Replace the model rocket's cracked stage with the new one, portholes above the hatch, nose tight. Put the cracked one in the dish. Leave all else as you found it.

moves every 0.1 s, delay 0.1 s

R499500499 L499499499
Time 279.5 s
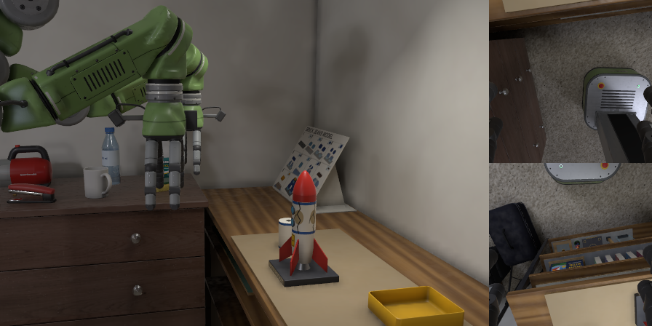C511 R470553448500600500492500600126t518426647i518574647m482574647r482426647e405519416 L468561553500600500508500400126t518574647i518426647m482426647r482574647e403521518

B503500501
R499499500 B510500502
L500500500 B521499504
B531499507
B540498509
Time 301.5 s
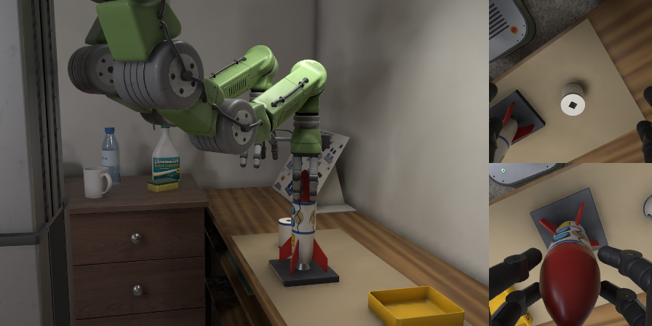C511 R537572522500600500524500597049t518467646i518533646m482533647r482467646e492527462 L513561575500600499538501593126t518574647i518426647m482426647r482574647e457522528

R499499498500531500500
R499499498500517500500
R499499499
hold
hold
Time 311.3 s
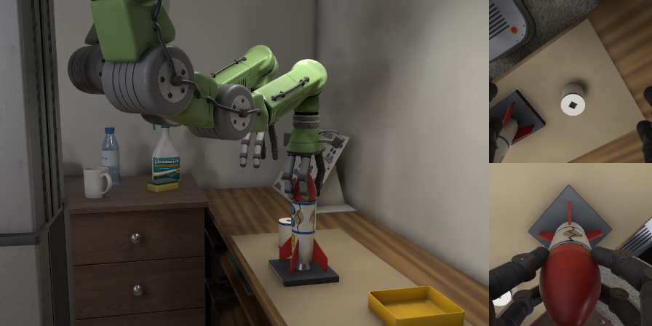C511 R537571522500600499456500410034t519475645i518525646m482526646r482474646e491521461 L513561575500600499538501593126t518574647i518426647m482426647r482574647e457522528

R499498499500442500500
R499498499500443500500
R499498499500443500500
R499498499500443500500
R499498499500443501500
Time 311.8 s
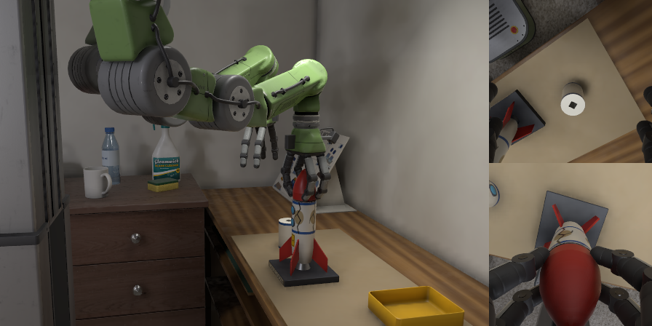C511 R537571522500600500559499419034t519475645i518525646m482526646r482474646e491517461 L513561575500600499538501593126t518574647i518426647m482426647r482574647e457522528

R499498499500445501500
R499498499500455500500e500488500 Le501501501
R499498499501468500500
R499499499501483500500
hold
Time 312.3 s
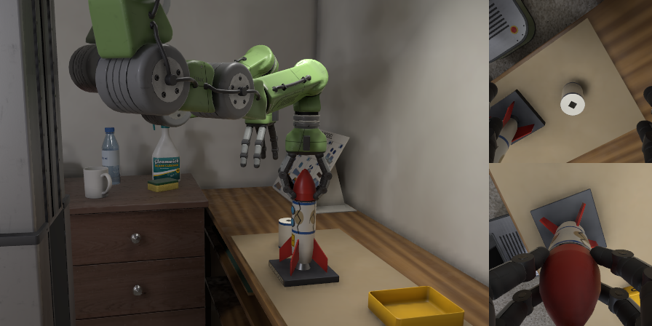C511 R537571522500600500600500496034t519475646i518525646m482526646r482474646e491512460 L513560575500600499538501593126t518574647i518426647m482426647r482574647e457522528

hold
R499498499500502500500t499511497i500483495m500483495r500517495
R499498499500504500500t500504499i500494499m500494499r500506499
R499499499500507500500t500499500i500501500m500501500r500499500
R499499499500510500500t500499500i500501500m500501500r500499500
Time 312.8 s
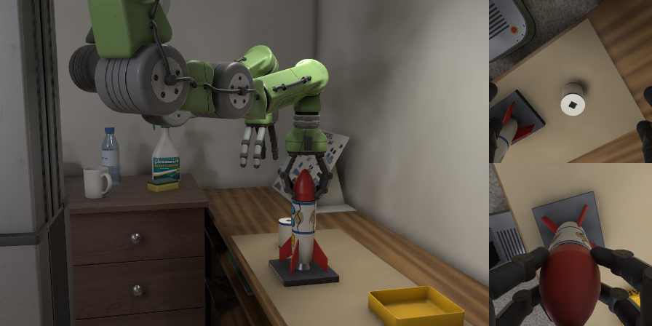C511 R537571522500600500600500498035t519474646i518525646m482526646r482473646e491512460 L513561575500600499538501593126t518574647i518426647m482426647r482574647e457522528

R499499499500519500500t500498500i500502500m500502500r500499500
R499499499500529500500t500498500i500502500m500502500r500498500
R499499499500542500500t500496500i500504500m500504500r500496500
R499499499500552500500t500497500
R499499498500557500500i500504500m500503500
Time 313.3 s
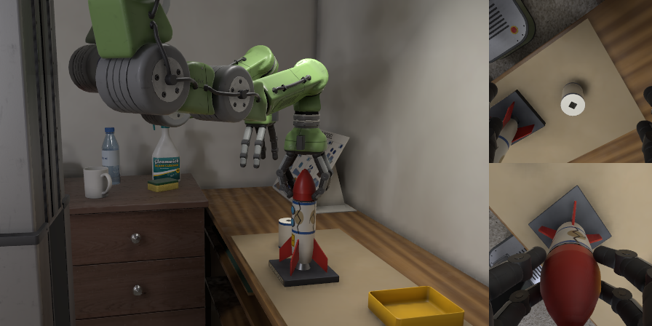C511 R537571522500600500588500453042t519471646i518529647m482530647r482470646e491514460 L513561575500600499538501593126t518574647i518426647m482426647r482574647e457522528

R499499498500557500500t499499500
R499500498500557500500t499499500r500499500
R499500499500558500500m500501500
R499500499500558500500t500499501
R499499499500557500500
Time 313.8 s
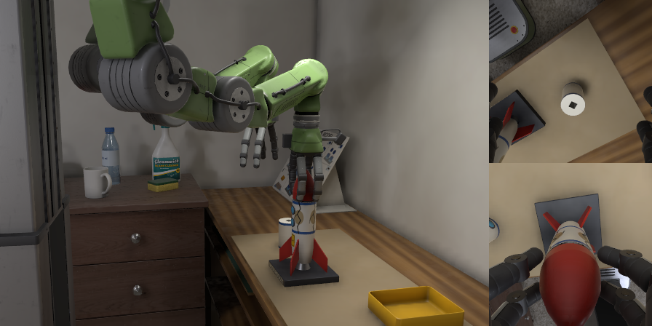C511 R537571522500600500500500400048t519468646i518533647m482532647r482468646e491518461 L513561575500600499538501593126t518574647i518426647m482426647r482574647e457522528

R499499499500557500500
R499499499499557500500
R499499499499557500500
R499499499500557500500
R499500498500557500500
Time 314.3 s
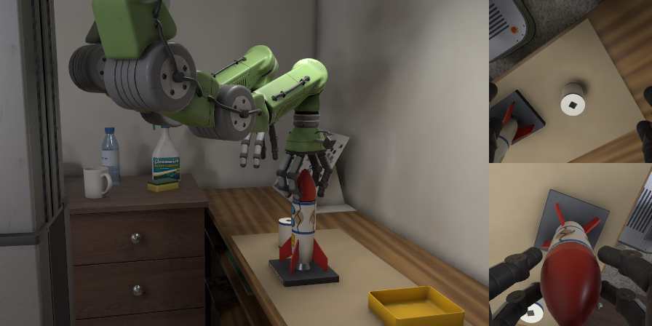C511 R537571522500600500411500454049t519467647i518533647m482533647r482468646e491522461 L513561575500600499538501593126t518574647i518426647m482426647r482574647e457522528

R500499498500558500500
R500499499500558500500
R499499499500557500500
R499500499500557500500
R499500499500557500500
